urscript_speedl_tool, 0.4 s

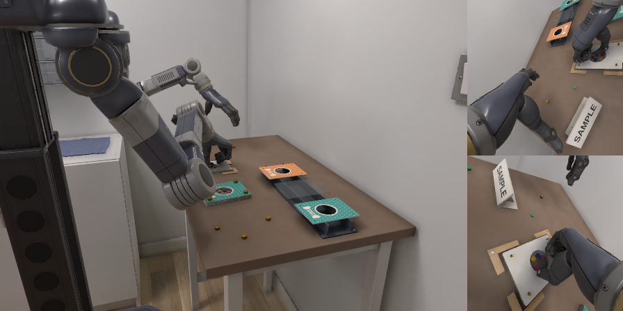R -65 410 1012, 0 100 0, 64 0 77, 9, tips 18 30 106, 18 64 107, 6 43 74, -10 41 66, -22 39 59. L -66 315 1209, 1 100 0, -87 1 49, 96, tips 15 34 110, 18 -125 110, 5 -126 111, -14 -119 111, -30 -108 99. Base. Camera 416, 0 34 94, 100 1 0

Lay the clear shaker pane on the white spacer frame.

speedl(in_tool([0.001, 0.000, -0.018, 0.00, 0.00, 0.00]), a=5) # right
rq_move(231) # right
set_thumb([0.000, 0.000, 0.000]) # right
set_index([0.000, 0.000, 0.000]) # right
set_middle([0.000, 0.000, 0.000]) # right
set_ring([0.000, 0.000, 0.000]) # right
set_little([0.000, 0.000, 0.000]) # right
speedl(in_tool([0.000, 0.000, 0.000, 0.00, 0.00, 0.00]), a=5) # left
rq_move(0) # left
set_thumb([0.003, -0.030, 0.021]) # left
set_index([0.005, 0.029, 0.026]) # left
set_middle([0.001, 0.032, 0.026]) # left
set_ring([0.001, 0.015, 0.018]) # left
set_little([0.008, 0.022, 0.025]) # left
set_base([0.000, 0.000, 0.000])
